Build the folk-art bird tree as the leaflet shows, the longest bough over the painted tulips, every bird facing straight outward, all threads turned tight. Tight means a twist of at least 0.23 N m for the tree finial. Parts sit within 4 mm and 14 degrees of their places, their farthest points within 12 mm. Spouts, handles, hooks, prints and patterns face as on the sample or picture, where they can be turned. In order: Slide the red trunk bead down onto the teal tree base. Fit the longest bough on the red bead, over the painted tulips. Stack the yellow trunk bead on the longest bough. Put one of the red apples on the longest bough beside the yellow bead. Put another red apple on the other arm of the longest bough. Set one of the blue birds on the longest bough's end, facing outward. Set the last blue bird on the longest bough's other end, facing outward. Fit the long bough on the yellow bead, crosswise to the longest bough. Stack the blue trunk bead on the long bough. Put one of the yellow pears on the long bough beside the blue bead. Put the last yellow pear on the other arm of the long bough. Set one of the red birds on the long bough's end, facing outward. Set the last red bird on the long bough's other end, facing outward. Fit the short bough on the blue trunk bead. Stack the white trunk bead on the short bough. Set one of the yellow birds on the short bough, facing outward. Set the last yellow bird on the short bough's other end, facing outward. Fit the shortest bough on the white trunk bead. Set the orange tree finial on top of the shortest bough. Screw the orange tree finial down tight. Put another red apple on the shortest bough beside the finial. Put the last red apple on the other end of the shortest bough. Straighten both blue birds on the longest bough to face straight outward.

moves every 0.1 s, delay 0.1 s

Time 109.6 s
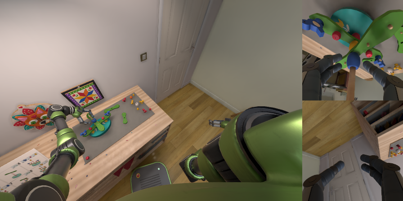C553 R626688337468576556406480473035t500473646i512525647m488526647e555658256 L369693339547588490514503599046t500532645i512469647m488469647e403639264

L488510424510481525500
L492514420513477529500t500495500i500505500m500505500
L493516417516474530500
L492517414516476528500t500495500i500505500m500505500
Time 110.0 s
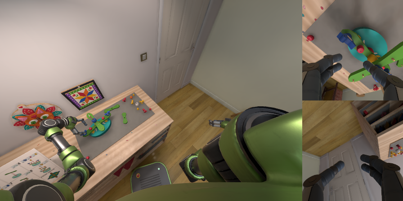C553 R626688337468576556406480473035t500473646i512525647m488526647e555658257 L364696317521597508493493600042t500530645i512471647m488471647e426655239

L491518412513481521500t500495500i500505500m500505500
L489519412509487514500t500498500i500502500m500502500
L487520413t500495499i500504499m500504499
L486520415t500499500i500501500m500501500
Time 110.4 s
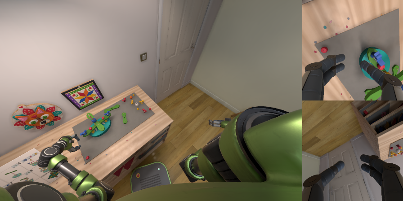C553 R625688337467576556406480473035t500473646i512525647m488526647e554658258 L360702289495597525476475594032t500525645i512476647m488476647e447658224

L486519417t500496499i500504499m500504499
L489518426t500500501i500501500m500501500
L492514441t500496499i500503499m500503499
L494510459t500501501i500499501m500499501
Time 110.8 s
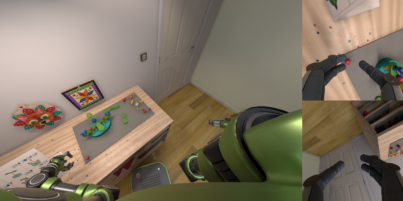C553 R625688337468576556406480473035t500473646i512525647m488526647e554658257 L357708263493596526475474593027t500522645i512478646m488478646e450658225

L496506475
L498503486
L499502494
hold
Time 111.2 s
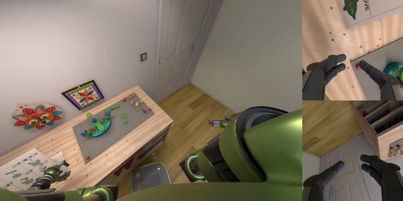C553 R625688337468576556406480473035t500473646i512525647m488526647e554658257 L355710255494597525476474593029t500523646i512477647m488477647e449658226

hold
hold
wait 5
B500500502
B500500509
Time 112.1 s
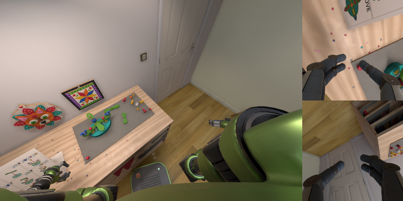C553 R625688337468576556406480473035t500473646i512525647m488526647e554658257 L355710255494597525476474594029t500523646i512477647m488477647e449658226

B500500520
B500500532
B500500542
B500500552
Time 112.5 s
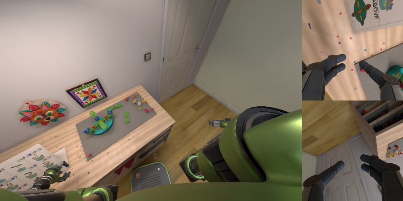C553 R625688337467576556406480473035t500473646i512525647m488526647e553658258 L355710255494597525476474594029t500523646i512477647m488477647e449658225

B500500561
B500500569
B500500574
B500500579
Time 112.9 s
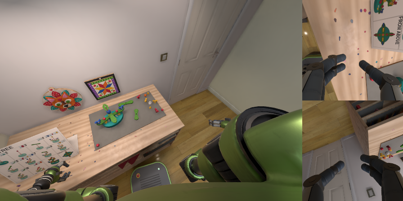C553 R625688337467576556406480473035t500473646i512525647m488526647e553658259 L355710255494597525476474594029t500523646i512477647m488477647e449658224

B500500582
B500500584
B500500583
B500500580
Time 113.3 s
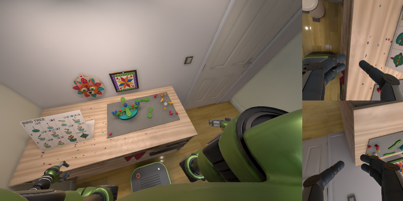C553 R625688337468576556406480473035t500473646i512525647m488526647e553658259 L355710255494597525476474593029t500523646i512477647m488477647e449658224

B500500576
B500500571
B500500565
B500500557
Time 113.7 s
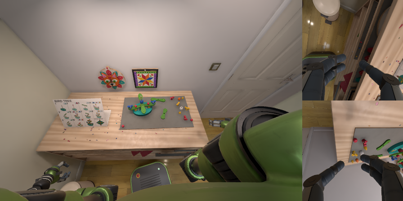C553 R625688337468576556406480473035t500473646i512525647m488526647e554658257 L355710255494597525476474593029t500523646i512477647m488477647e449658226

B500500547
B500500536
B500500525
B500500514
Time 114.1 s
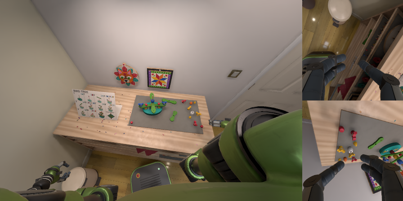C553 R625688337468576556406480473035t500473646i512525647m488526647e554658257 L355710255494597525476474593029t500523646i512477647m488477647e449658226

hold
hold
hold
R501497506499501501500
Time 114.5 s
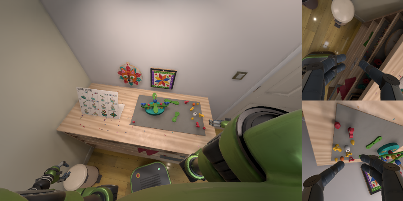C553 R625688337468576556406480473035t500473646i512525647m488526647e554658257 L355710255494597525476474593029t500523646i512477647m488477647e449658226

R501495513498503502500
R502491525494511506500
R503489533490520511500
R503487538486531515500
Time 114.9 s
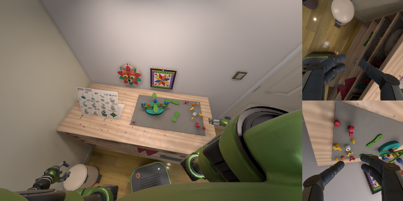C553 R626687342468577555405475480035t500473646i512525647m488526647e559657261 L355710255494597525476474593029t500523646i512477647m488477647e449658226

R503487538486539517500
R503487534489545517500
R502489530494548516500
R501490526500550515500
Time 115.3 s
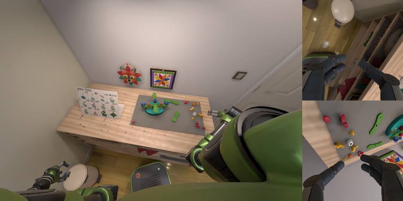C553 R627683355479580556415456531035t500473646i512525647m488526647e565655270 L355710255494597525476474594029t500523646i512477647m488477647e449658225

R501491524506550514500
R501491522510549515500
R501492520513548517500
R501493520514546521500
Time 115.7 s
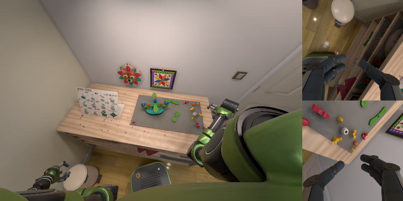C553 R627680363498574567446443562035t500473646i512525647m488526647e566655273 L355710255494597525476474594029t500523646i512477647m488477647e449658226

R501493520515545523500
R501493520514543527500
R501492520512541529500
R502492520510540532500
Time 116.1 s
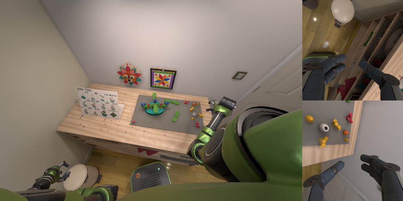C553 R628678370516565574498425566035t500473646i512525647m488526647e568654276 L355710255494597525476474594029t500523646i512477647m488477647e449658226

R502492520509539533500
R502492520507539534500
R502492519505539535500
R502492519503539536500
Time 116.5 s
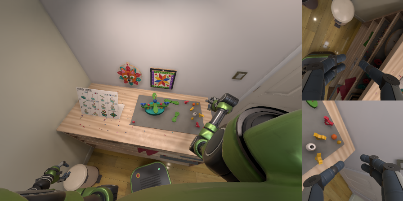C553 R628676377525566571552429548035t500473646i512525647m488526647e573651282 L355710255494597525476474594029t500523646i512477647m488477647e449658225

R502492519501539536500
R502492519498538535500
R502491519494538535500
R502491519491538534500
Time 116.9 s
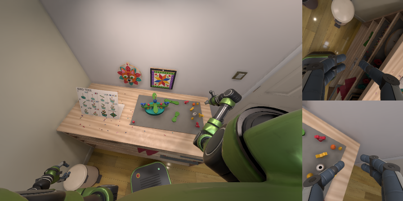C553 R629673384525578558592462511035t500473646i512525647m488526647e579646290 L355710255494597525476474594029t500523646i512477647m488477647e449658225

R502491520488539533500
R503492520485539531500
R503491520483539529500
R502491521481541527500
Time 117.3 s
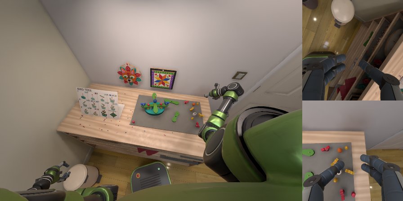C553 R630671391515593535596495472035t500473646i512525647m488526647e586638300 L355710255494597525476474594029t500523646i512477647m488477647e449658225

R502490522480542523500
R502490524481545519500
R502489527482546514500
R502488532485548508500
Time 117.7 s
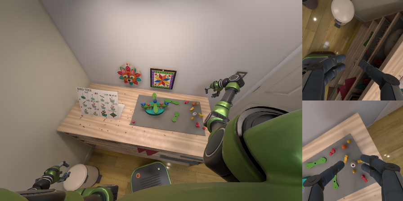C553 R630669397503599511575505435035t500473646i512525647m488526647e592627311 L355710254494597525476474594029t500523646i512477647m488477647e449658225

R502486537488547503500
R502486537492539499500
R502487533496527498500
R501490523498515498500
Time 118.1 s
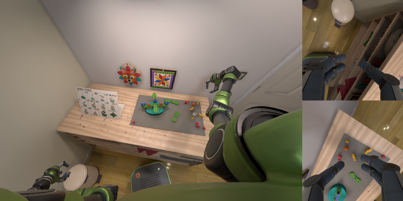C553 R631665408500600496535496406035t500473646i512525647m488526647e592615322 L355710254494597525476474594029t500523646i512477647m488477647e449658225

R501493514
hold
hold
hold
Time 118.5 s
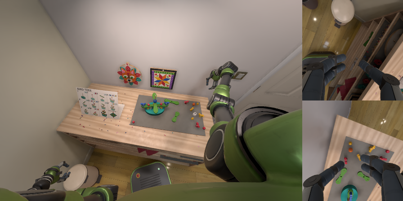C553 R632664414501600495526495404035t500473646i512525647m488526647e592611325 L355710254494597525476474594029t500523646i512477647m488477647e449658225

hold
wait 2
R497498499
hold
hold
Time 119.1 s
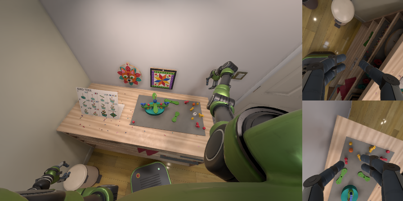C553 R631663414501600495526495404035t500473646i512525647m488526647e592611325 L355710254494597525476474594029t500523646i512477647m488477647e449658225

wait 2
R499499498
R499500498
R499502498e500504500 Le500504500
R499505498e500506500
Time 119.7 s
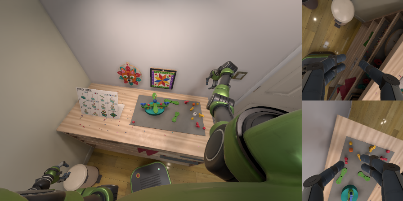C553 R631664414501600495526495404035t500473646i512525647m488526647e592611325 L355710254494597525476474594029t500523646i512477647m488477647e449658225

R499508498e500509500 Le500510500
R500509499e500511501 L500499499e500511500
R500512499e500513501 Le500514500
R500514499e500515501 Le499516500
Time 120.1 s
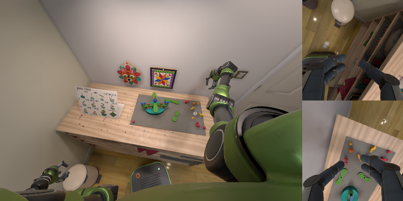C553 R631663414501600495526495404035t500473646i512525647m488526647e592611325 L355706254493597525476474594029t500523646i512477647m488477647e449657225

R499516498e500517500 Le499517500
R499518498e500519500 Le498519500
R499520498e500521500 Le497521500
R499522499e500523501 Le497524500
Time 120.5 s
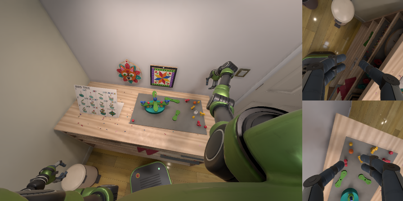C553 R631664414501600495526495404035t500473646i512525647m488526647e592611325 L355700254493597525476474594029t500523646i512477647m488477647e449658225

R499523499e500524501 L499499499e496525500
R499524499e500525501 Le495527500
R499525499e500527500 Le494527500
R499527499e500528500 Le493528500
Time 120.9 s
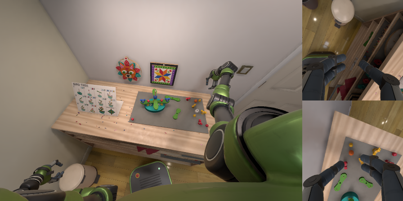C553 R631663414501600495526495404035t500473646i512525647m488526647e592610325 L355690254493597525476474594029t500523646i512477647m488477647e448657225

R499528498e500528500 Le493529500
R499528498e500528500 Le492528500
R499529498e500528500 Le491528500
R500529499e500527500 Le490528500
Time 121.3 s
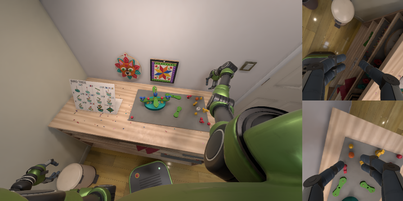C553 R631664414501600495526495404035t500473646i512525647m488526647e592611325 L355682254493597525476474594029t500523646i512477647m488477647e446658225

R500530499e500528500 Le489528500
R500529499e500528500 Le488528500
R499528499e500528500 Le488528500
R499528499e500528500 Le487528500
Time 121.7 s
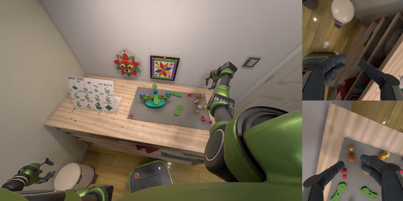C553 R631665414501600495526495404035t500473646i512525647m488526647e592611325 L355673254493597525476474594029t500523646i512477647m488477647e442658225

R499527499e500528500 Le486528500
R499526499e500528500 Le485528500
R499525498e500528500 Le484527500
R500524498e500528500 L499501499e484526500
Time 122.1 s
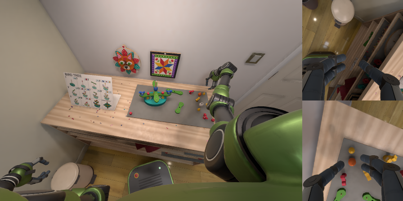C553 R631664414501600495526495404035t500473646i512525647m488526647e592611325 L355664254493597525476474594029t500523646i512477647m488477647e438658225

R500522498e500527500 Le483526500
R500520499e500525501 Le484524500
R499518499e500522501 Le485521500
R499517499e500518501 Le487517500
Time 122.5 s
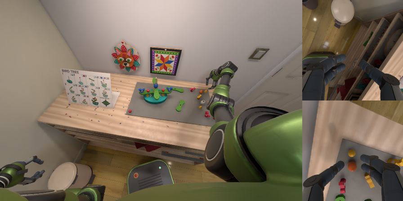C553 R631663414501600495526495404035t500473646i512525647m488526647e592611325 L355655254493597525476474594029t500523646i512477647m488477647e432657225

R499515499e500515500 Le489514500
R500513499e500513500 L500501498e491512500
R500511499e500511500 Le492510500
R500508499e500508499
